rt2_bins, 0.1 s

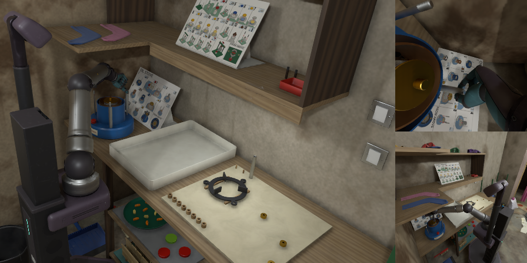R 592 531 223, 61 -29 -74, 43 90 0, 5, tips 15 32 124, 16 59 126, 7 45 63, -10 42 56, -22 42 51. Base. Camera -425 -1140 1008, 62 64 -46, 75 -66 9

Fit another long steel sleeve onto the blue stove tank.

0 128 128 123 129 129 128 255 128 128 128 128 128 128 128 128 128 128 128 128 128 128 128 128 128 128
